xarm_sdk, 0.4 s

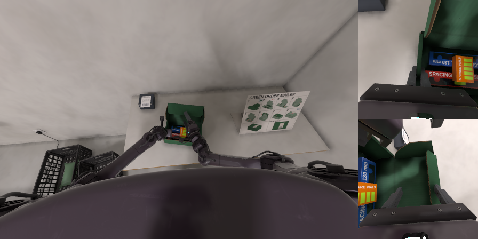R 527 -84 964, 96 27 -12, 14 -3 99, 85. L 498 56 854, 46 -10 -88, -21 -98 0, 9. Base. Head -5 59. Camera 123 -6 1635, 51 -5 -86, -9 -100 0
right.set_servo_cartesian([527.3, -83.9, 964.0, 97.2, -3.6, 105.2])
right.set_gripper_position(658)
left.set_servo_cartesian([498.3, 56.2, 853.6, 179.9, -27.9, -12.3])
left.set_gripper_position(70)
base.move(0.0, 0.0, 0.0)
head.move(-5.2, 58.8)

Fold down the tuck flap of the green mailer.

right.set_servo_cartesian([501.9, -77.7, 1002.9, 113.3, -11.7, 102.9])
right.set_gripper_position(847)
left.set_servo_cartesian([496.5, 59.1, 906.4, 178.1, -30.2, -13.5])
left.set_gripper_position(217)
base.move(0.0, -0.1, 0.0)
head.move(-5.4, 58.9)
